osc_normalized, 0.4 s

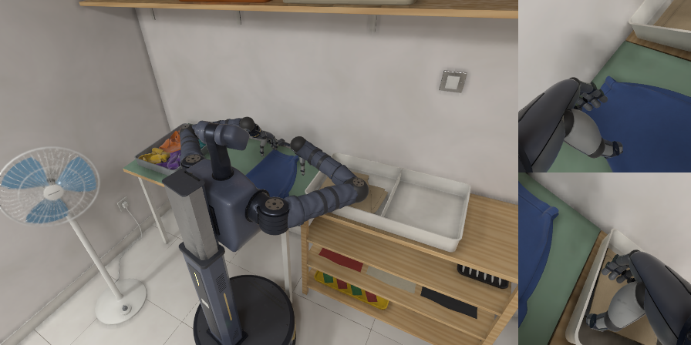R 520 -26 932, 0 1 -100, 99 15 0, 68, tips 15 5 125, 21 88 125, 4 88 126, -13 89 122, -27 91 109. L 519 225 932, 0 0 -100, -99 13 0, 69, tips 15 -5 125, 21 -89 126, 4 -88 126, -13 -89 121, -28 -91 109. Base. Camera -500 -795 1880, 54 59 -60, 69 -72 -9

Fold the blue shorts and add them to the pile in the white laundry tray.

[-0.002, -0.005, -0.001, 0.000, 0.000, 0.000, -0.41, 0.000, 0.000, 0.000, 0.000, 0.000, 0.000, 0.000, 0.000, 0.000, 0.000, 0.000, 0.000, 0.000, 0.000, 0.000, -0.003, -0.005, -0.002, 0.000, 0.000, 0.000, -0.42, 0.000, 0.000, 0.000, 0.000, 0.000, 0.000, 0.000, 0.000, 0.000, 0.000, 0.000, 0.000, 0.000, 0.000, 0.000, 0.000, 0.000, 0.208]
